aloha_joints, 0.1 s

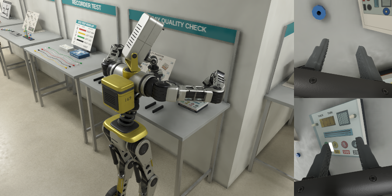R joints 81 44 -84 74 -74 65 -152, 571 -187 145, 18 49 -85, -1 -87 -50, 44. L joints 96 45 -111 93 -83 66 103, 491 209 96, 6 -13 -99, 85 -52 12, 50. Torso joints 473. Base. Camera -840 -981 984, 62 61 -49, 70 -71 0
[1.678, 0.790, -1.936, 1.615, -1.451, 1.145, 1.802, 0.45, 1.419, 0.771, -1.465, 1.297, -1.296, 1.135, -2.654, 0.40, 0.473, 0.000, 0.000, 0.000]

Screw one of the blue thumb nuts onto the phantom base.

[1.685, 0.856, -1.994, 1.638, -1.501, 1.201, 2.017, 0.45, 1.418, 0.771, -1.466, 1.296, -1.296, 1.134, -2.655, 0.40, 0.473, 0.000, 0.000, 0.000]
